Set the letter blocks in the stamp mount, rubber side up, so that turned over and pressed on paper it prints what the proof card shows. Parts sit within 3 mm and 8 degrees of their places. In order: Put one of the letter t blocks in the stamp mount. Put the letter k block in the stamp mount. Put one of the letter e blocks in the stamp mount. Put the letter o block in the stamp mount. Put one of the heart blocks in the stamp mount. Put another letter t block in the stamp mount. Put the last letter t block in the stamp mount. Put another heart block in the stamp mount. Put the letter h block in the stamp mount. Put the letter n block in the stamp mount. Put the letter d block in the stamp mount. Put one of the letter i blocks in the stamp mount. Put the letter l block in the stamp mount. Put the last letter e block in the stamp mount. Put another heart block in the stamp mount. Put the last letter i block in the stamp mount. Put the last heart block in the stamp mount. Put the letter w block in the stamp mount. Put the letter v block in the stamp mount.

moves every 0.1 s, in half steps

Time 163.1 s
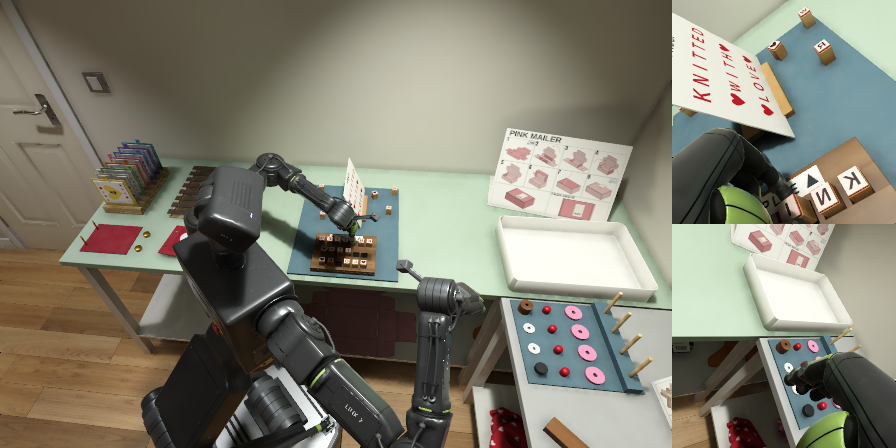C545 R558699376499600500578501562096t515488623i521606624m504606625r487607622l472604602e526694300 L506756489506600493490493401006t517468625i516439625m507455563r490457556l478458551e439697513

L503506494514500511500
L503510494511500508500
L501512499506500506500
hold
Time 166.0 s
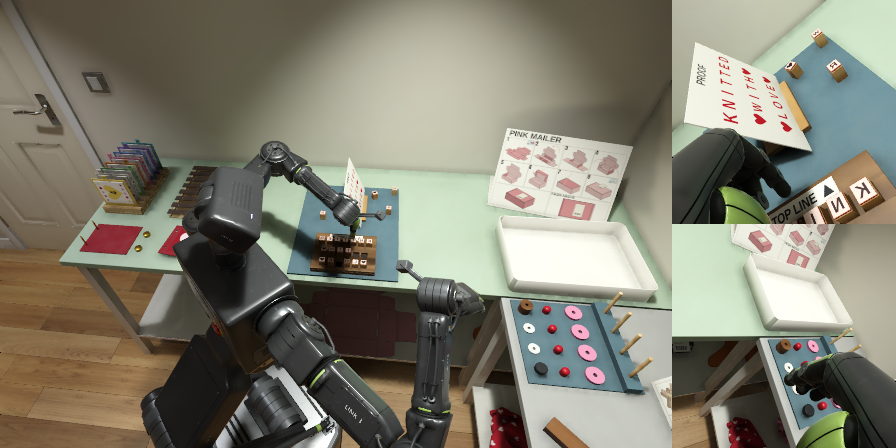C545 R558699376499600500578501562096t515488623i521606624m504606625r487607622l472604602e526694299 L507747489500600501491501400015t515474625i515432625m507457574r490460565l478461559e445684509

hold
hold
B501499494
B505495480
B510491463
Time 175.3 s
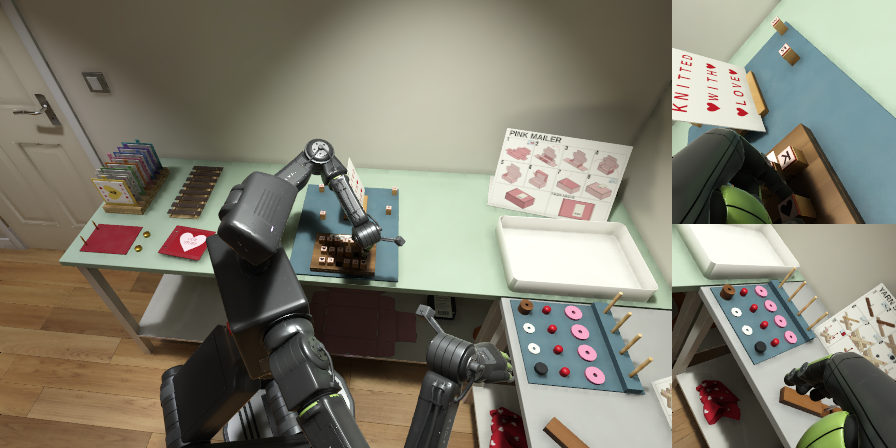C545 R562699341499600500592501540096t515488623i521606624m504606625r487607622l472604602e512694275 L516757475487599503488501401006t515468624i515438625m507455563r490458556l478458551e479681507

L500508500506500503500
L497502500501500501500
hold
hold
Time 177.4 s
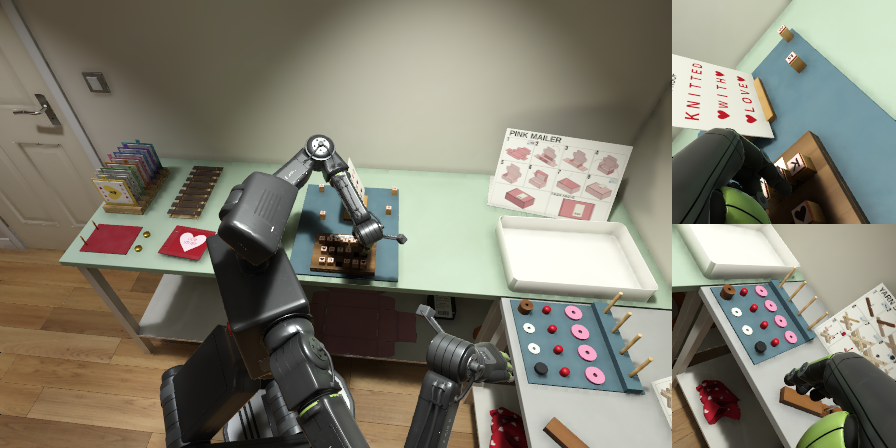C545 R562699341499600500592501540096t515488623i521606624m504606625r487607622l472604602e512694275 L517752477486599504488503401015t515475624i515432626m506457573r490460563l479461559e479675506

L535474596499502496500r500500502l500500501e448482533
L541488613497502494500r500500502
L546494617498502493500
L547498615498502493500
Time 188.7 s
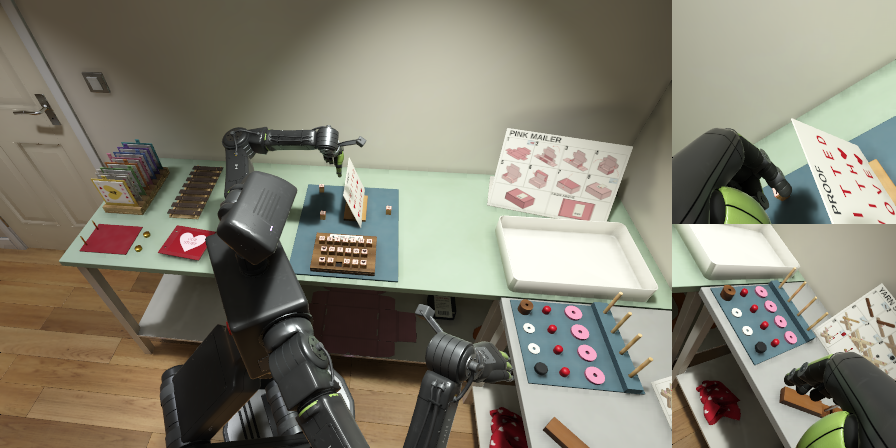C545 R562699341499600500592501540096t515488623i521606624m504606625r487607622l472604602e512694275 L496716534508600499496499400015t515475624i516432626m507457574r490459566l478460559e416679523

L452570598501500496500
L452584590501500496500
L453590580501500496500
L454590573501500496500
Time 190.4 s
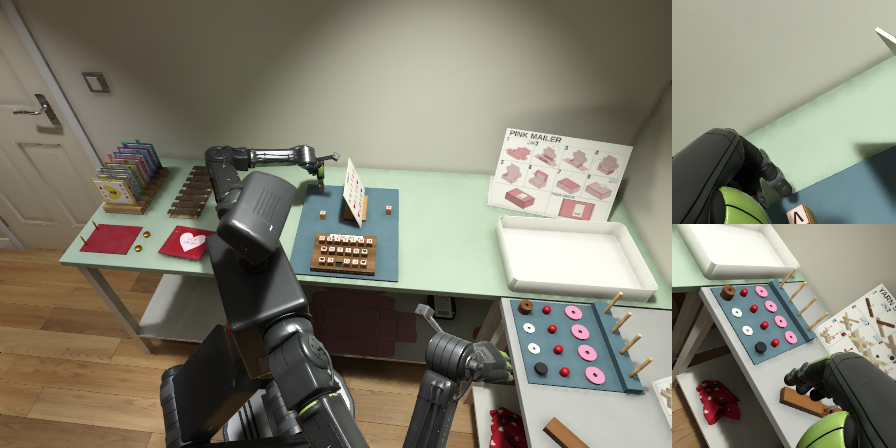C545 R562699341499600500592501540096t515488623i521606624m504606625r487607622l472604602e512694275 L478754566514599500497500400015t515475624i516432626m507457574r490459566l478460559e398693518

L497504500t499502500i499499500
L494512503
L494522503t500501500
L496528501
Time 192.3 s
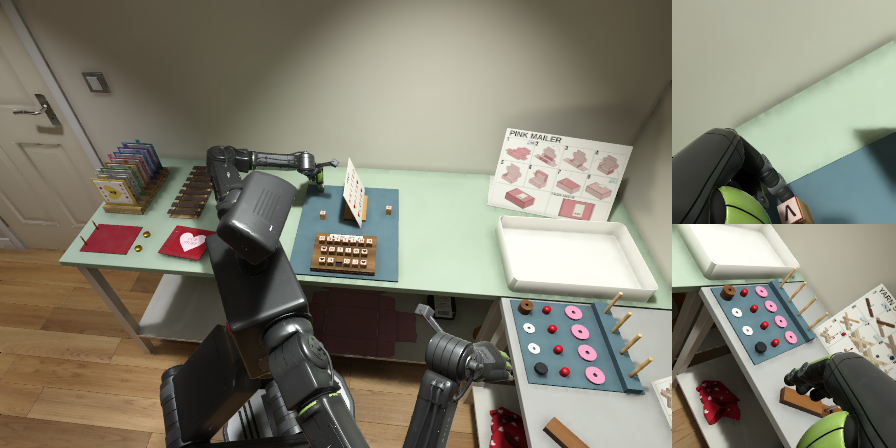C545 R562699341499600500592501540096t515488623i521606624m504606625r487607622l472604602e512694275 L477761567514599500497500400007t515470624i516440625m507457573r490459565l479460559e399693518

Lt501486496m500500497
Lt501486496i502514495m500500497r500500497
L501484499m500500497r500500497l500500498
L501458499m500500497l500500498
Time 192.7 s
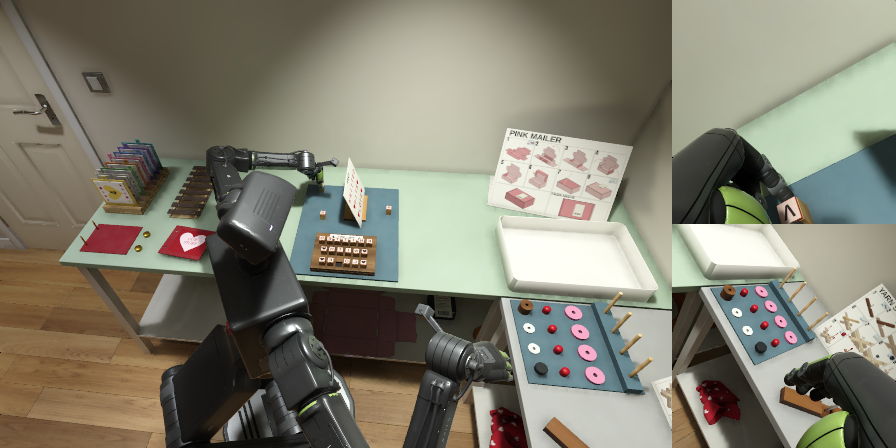C545 R562699341499600500592501540096t515488623i521606624m504606625r487607622l472604602e512694275 L477760567514599500497500400007t515470624i516440625m507457570r490459562l479460556e399693518

L496442487500510500500m500500497r500500497l501499498
L488440466500528500500m500500497l501499498
L481452445500546500500m500500497r500500497l500499498e434534461
L478472431501560499500
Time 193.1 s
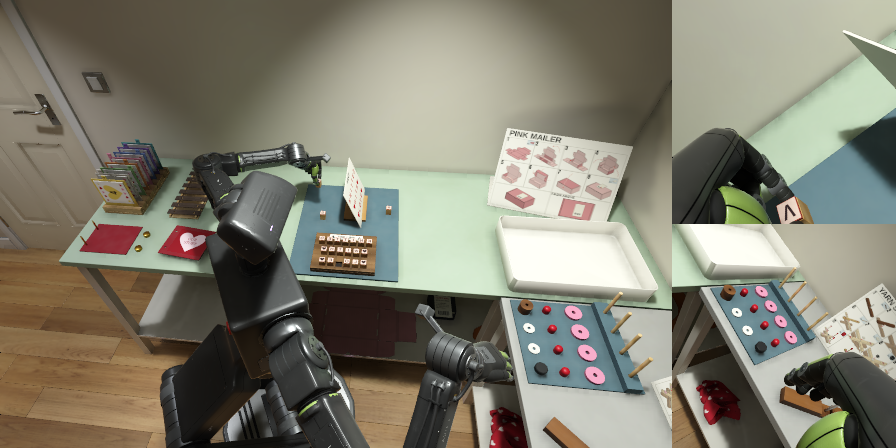C545 R562699341499600500592501540096t515488623i521606624m504606625r487607622l472604602e512694275 L474748558514599497472501404007t515470624i516440625m507456566r490459559l479459553e389697513

L481488422500568497500m500500497r500499498l500500498
L483494420500570500500
L486496420500570500500e454516458
L490498421500570500500m500499499r499499499l500499499e464514465
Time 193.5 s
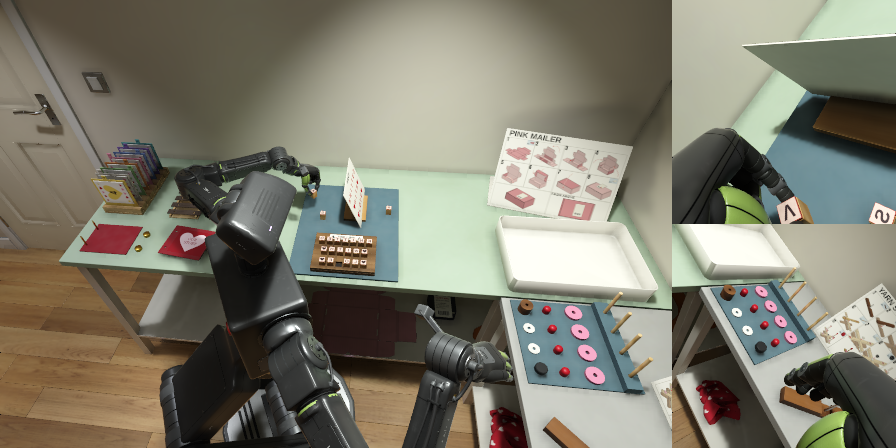C545 R562699341499600500592501540096t515488623i521606624m504606625r487607622l472604602e512694275 L470746540511599491428502431007t515470624i516440625m507456563r491459557l479459551e377702503

L496496421499570501500e481510479
L500496422499572501500e493506490
L505496424499572501500
L507496421499572501500
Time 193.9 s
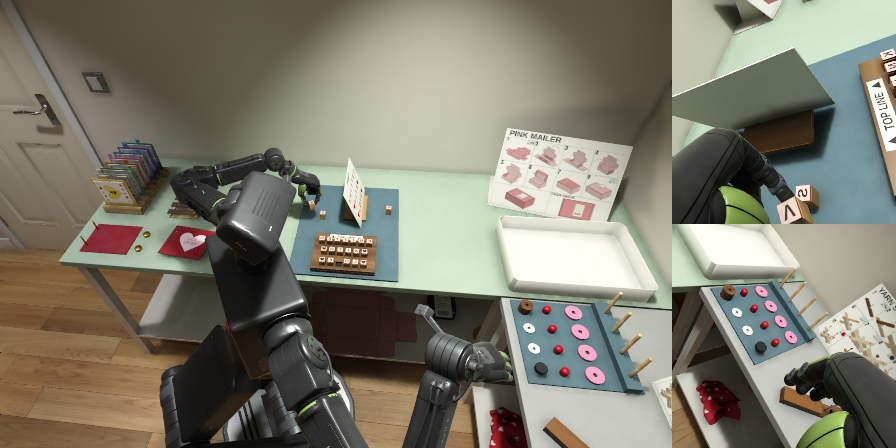C545 R562699341499600500592501540096t515488623i521606624m504606625r487607622l472604602e512694275 L470745523504599487403501478007t515470624i516440625m507455563r490458557l478458551e374703500

L510496421497572503500
L514498425499570504500e530494529
L517498425499570504500e540494536
L523496425499570504500
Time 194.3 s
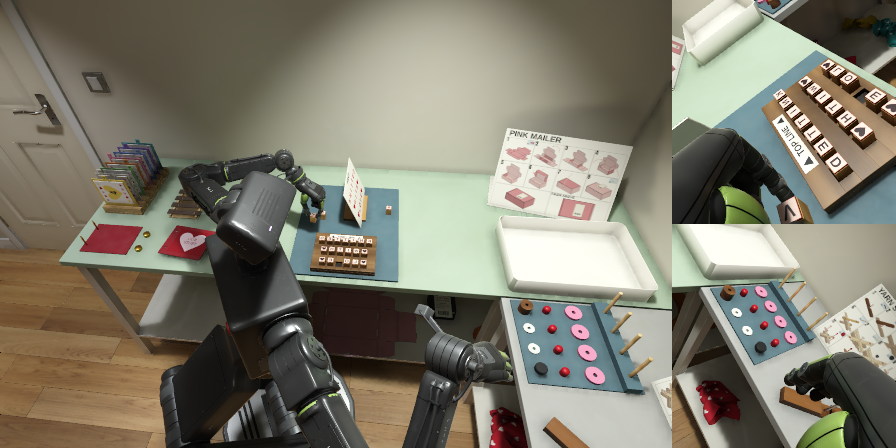C545 R562699341499600500592501540096t515488623i521606624m504606625r487607622l472604602e512694275 L473745506495599487405499530007t515470624i516440625m507455563r490458557l478458551e379702505

L526498425500572506500
L529500425500572506500
L533500426500570506500
L536500426500568506500
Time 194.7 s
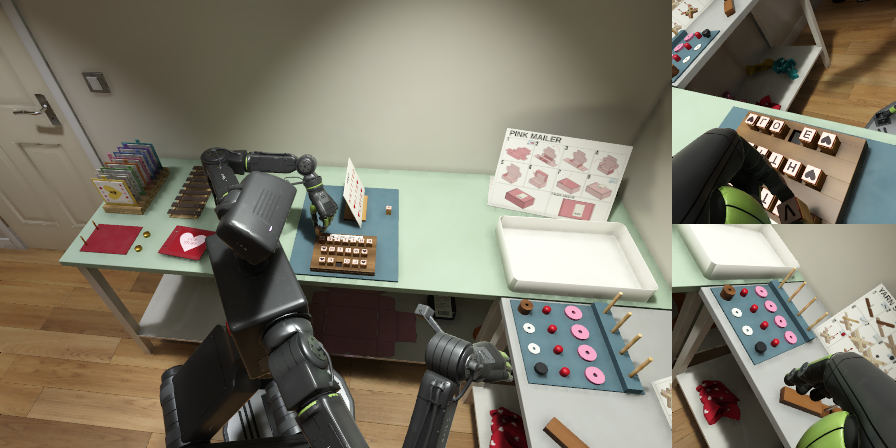C545 R562699341499600500592501540096t515488623i521606624m504606625r487607622l472604602e512694275 L479745490485599494434495575007t515470624i516440625m507455563r490458557l478458551e396694517

L539498426500568506500
L543498427500568506500
L544500429500568506500e649452519
L546504433500564506500e650456504
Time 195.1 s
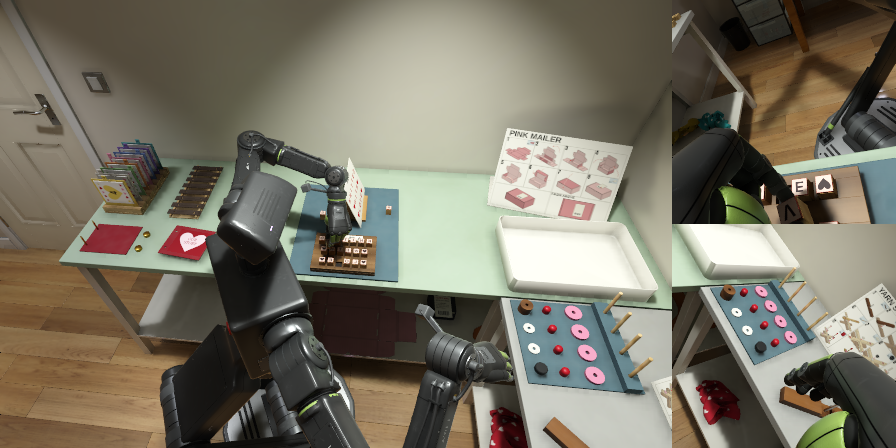C545 R562699341499600500592501540096t515488623i521606624m504606625r487607622l472604602e512694275 L488745474479598504481492598007t515470624i516440625m507455563r490458557l478458551e425683524

L542510440502556507500
L535520450501546504500
L524530467501532501500
L510538487500514500500
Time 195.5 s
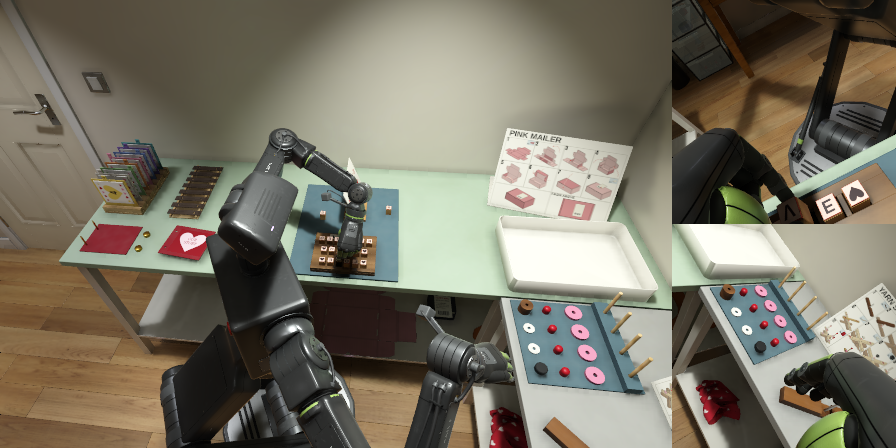C545 R562699341499600500592501540096t515488623i521606624m504606625r487607622l472604602e512694276 L495749465478597511510491599007t515470624i516440625m507455563r490458557l478458551e451680521

L500530500
L494514503
hold
hold
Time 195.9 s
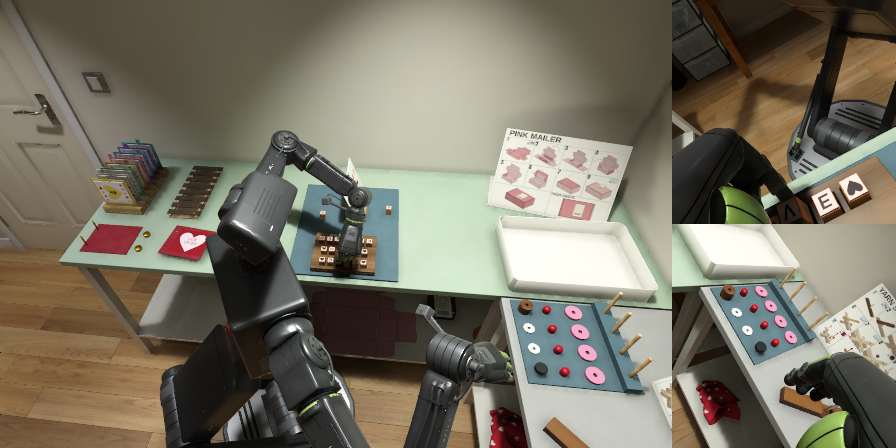C545 R562699341499600500592501540096t515488623i521606624m504606625r487607622l472604602e512694276 L495754465478597511511491599007t515470624i516440625m507455563r490458557l478458551e452682521

L500498500
L499500501
L496504501500496500500
L493508502
L496508501499498501500
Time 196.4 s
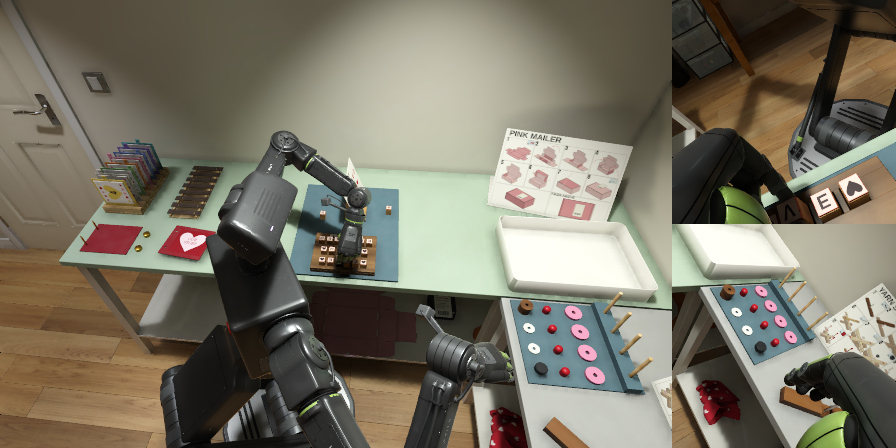C545 R562699341499600500592501540096t515488623i521606624m504606625r487607622l472604602e512694276 L494755465478597511510491599007t515470624i516440625m507455563r490458557l478458551e451683521

L497506500
L500502497
L503502497499500499500
L499504501491500492500
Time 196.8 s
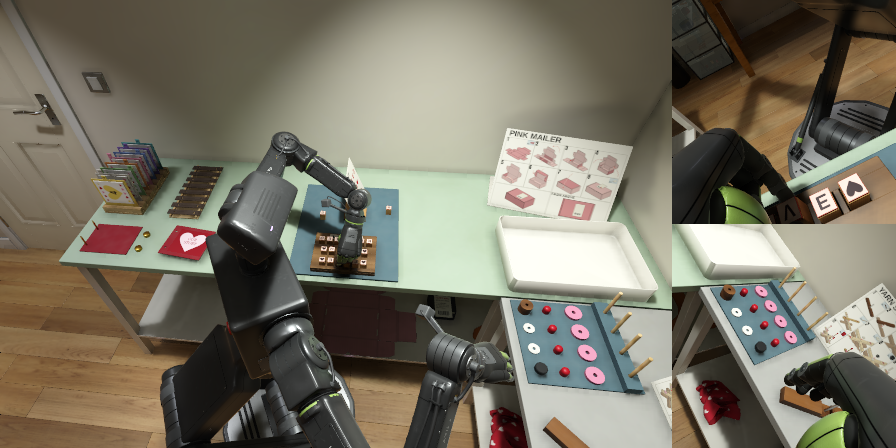C545 R562699341499600500592501540096t515488623i521606624m504606625r487607622l472604602e512694276 L495756465478597510509492599007t515470624i516440625m507455563r490458557l478458551e452684521

L494506506486500486500e466510509
L493508507487500490500e475508506
L496508504491500494500
L496506501
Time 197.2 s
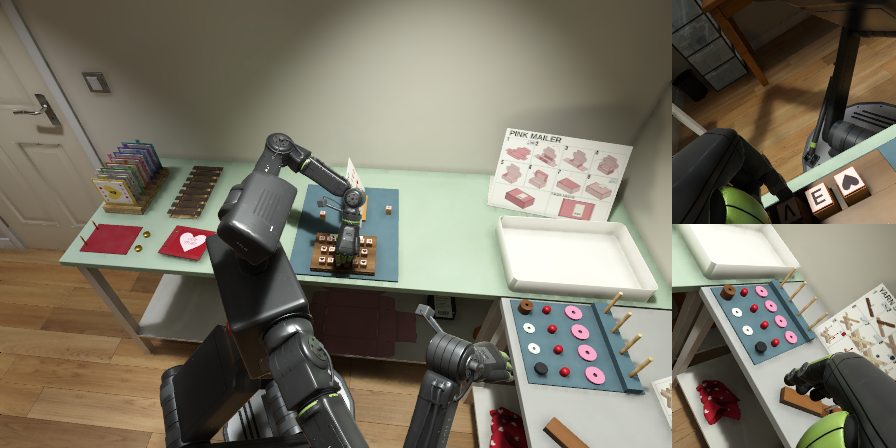C545 R562699341499600500592501540096t515488623i521606624m504606625r487607622l472604602e512694275 L494758465485599501509500600007t515470624i516440625m507455563r490458557l478458551e447686523

hold
hold
hold
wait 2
L496498501
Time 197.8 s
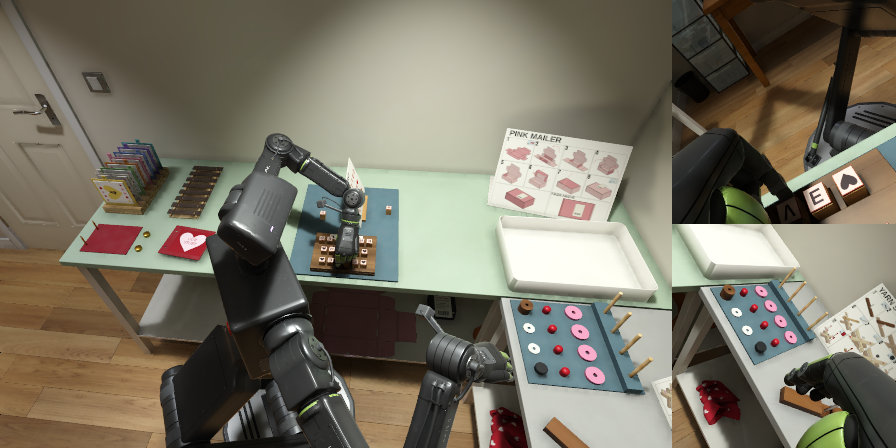C545 R562699341499600500592501540096t515488623i521606624m504606625r487607622l472604602e512694275 L494758465485599501509500600007t515470624i516440625m507455563r490458557l478458551e446686523

hold
hold
L499500501
hold
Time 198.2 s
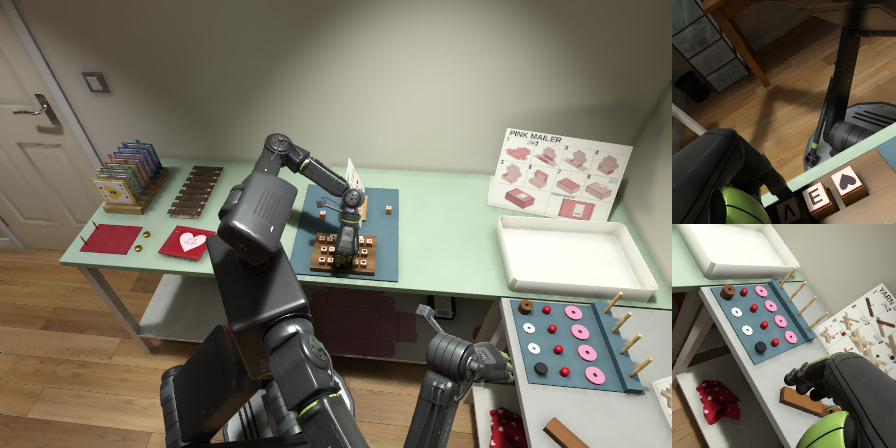C545 R562699341499600500592501540096t515488623i521606624m504606625r487607622l472604602e512694275 L494758466485599501509500600007t515470624i516440625m507455563r490458557l478458551e446686523

Lt502490498i502510497r500499499
Lt500497499i500503499r500499500
Lt500501500i500499500r500501500
Lt500503500i500497500r500501500
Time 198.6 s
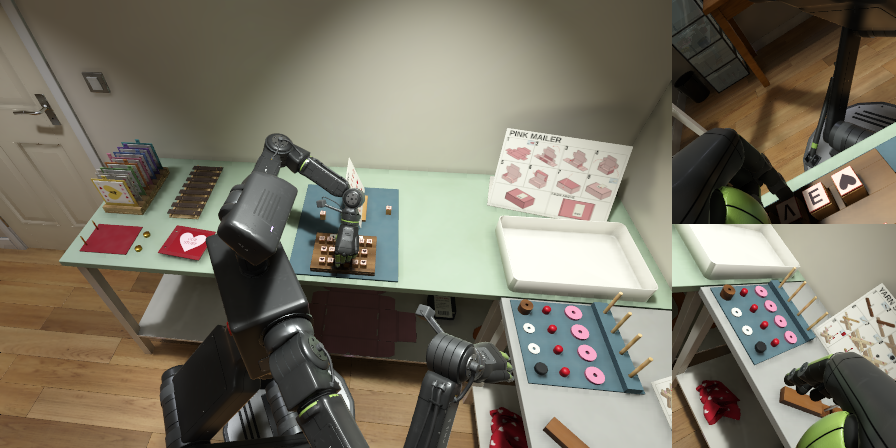C545 R562699341499600500592501540096t515488623i521606624m504606625r487607622l472604602e512694275 L494758466485599501509500600009t515471624i515438625m507455563r490458556l478458551e446686523

Lt500504500i500496500
hold
Lt500501500i499496500m500500502r500500502l500501501
Lm500501506l500501503
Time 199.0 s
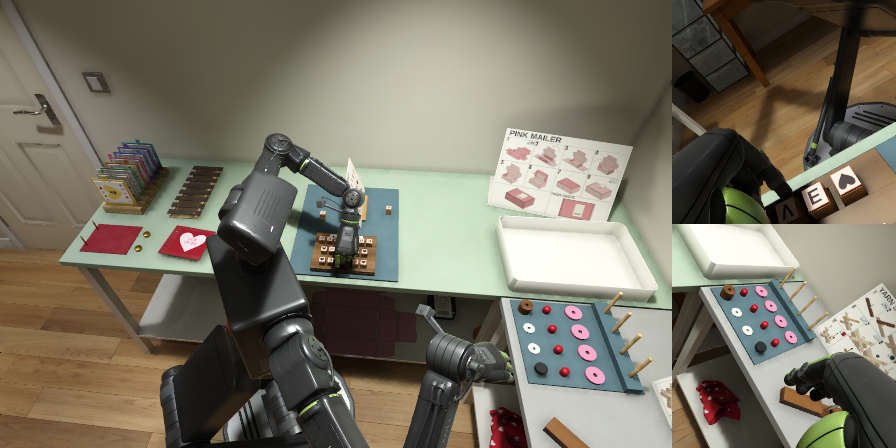C545 R562699341499600500592501540096t515488623i521606624m504606625r487607622l472604602e512694275 L494758466485599501509500600014t515474624i515435625m507455563r490458557l478459551e446686523

L499494499i500498500m500502507r500501506l500502506
L497474500m499501507r500501504
L501452504500502500500m499500505l500501502
L517438520500512497500r500500502l501500502
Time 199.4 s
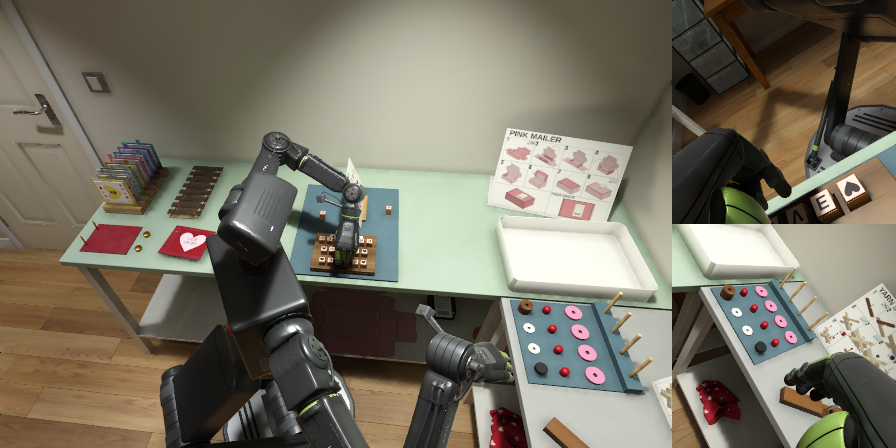C545 R562699341499600500592501540096t515488623i521606624m504606625r487607622l472604602e512694275 L494751466485599501511500599014t515474624i515432625m506457572r490459562l478461556e445684523

L537432536498526493500m500500502r500500502
L552432550498536490500m500499502r500500502e539472488
L559434557498540490500r500500502l500500502e549470484
L560438559497542492500r500500502e555478481
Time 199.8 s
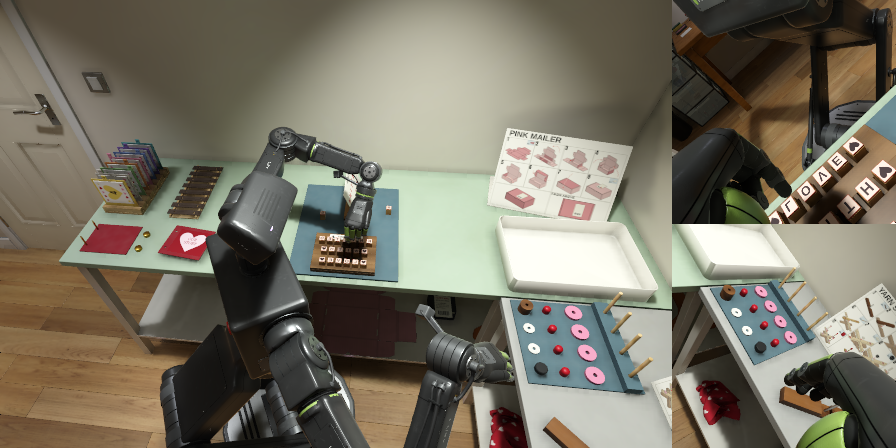C545 R562699341499600500592501540096t515488623i521606624m504606625r487607622l472604602e512694275 L506737478493600502537500593014t515474624i515432625m506456574r490459564l478461559e452679521

L556446557497540492500e553484479
L549458550497536492500e548486480
L540470542497530494500e545490480
L530482532499522496500
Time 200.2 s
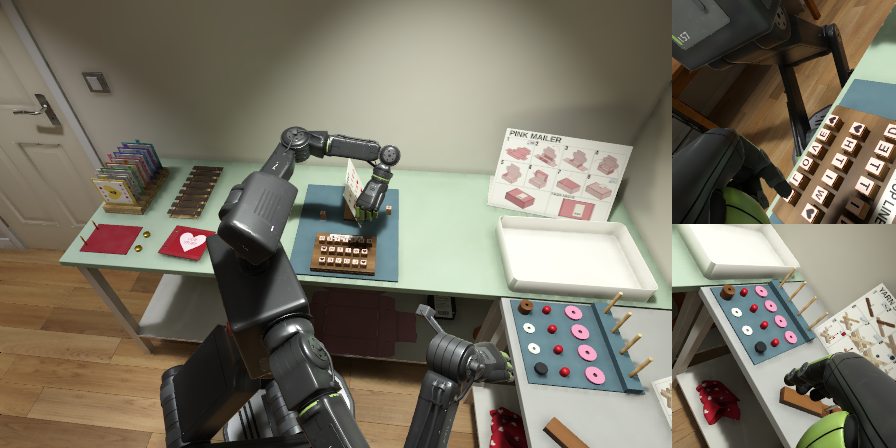C545 R562699341499600500592501540096t515488623i521606624m504606625r487607622l472604602e512694275 L517728488499600500559501581015t515474624i515432625m506456574r490459565l478461559e462676516

L520494522500516497500
L510498513
hold
hold
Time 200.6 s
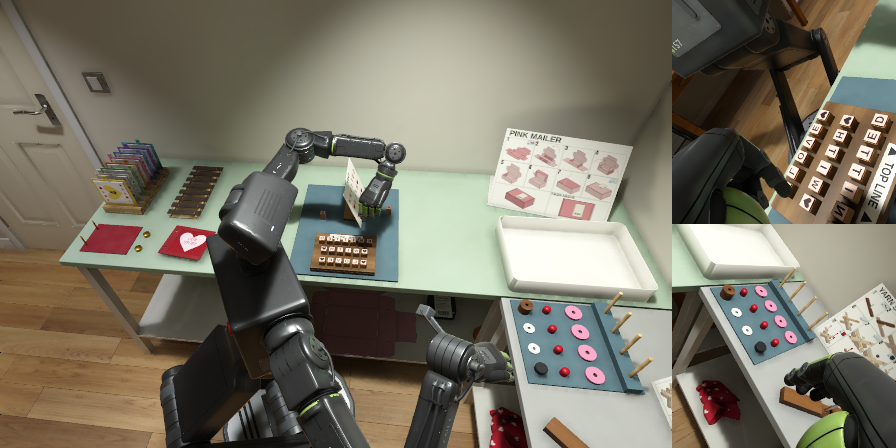C545 R562699341499600500592501540096t515488623i521606624m504606625r487607622l472604602e512694275 L519728490500600500563500577015t515474624i515432625m506456574r490459565l478461559e466676515

hold
hold
hold
hold
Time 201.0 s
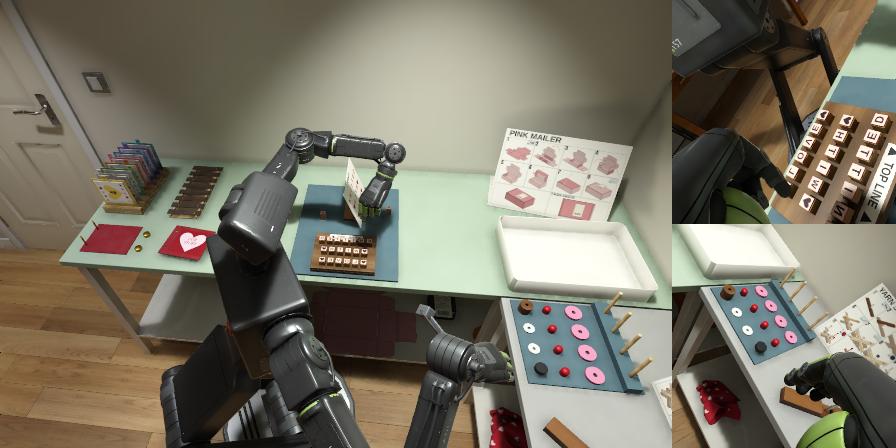C545 R562699341499600500592501540096t515488623i521606624m504606625r487607622l472604602e512694275 L519728490500600500563500578015t515474624i515432625m506456574r490459565l478461559e466676515

hold
hold
hold
hold
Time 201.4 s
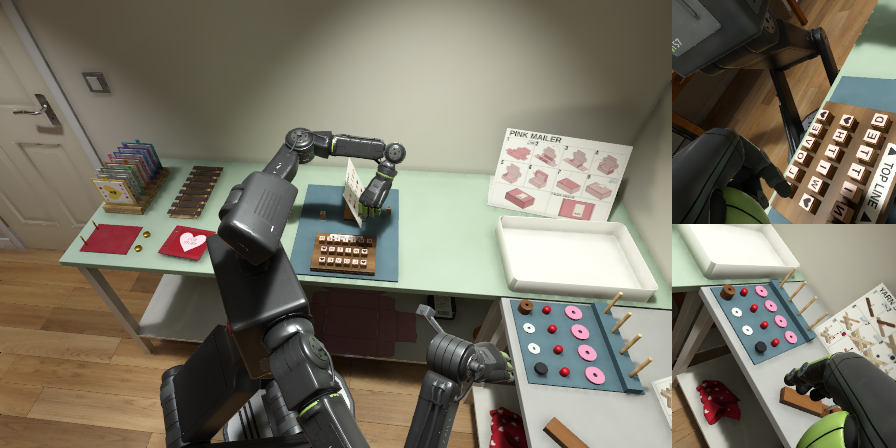C545 R562699341499600500592501540096t515488623i521606624m504606625r487607622l472604602e512694275 L519728490500600500563500578015t515474624i515432625m506456574r490459565l478461559e466676515

done
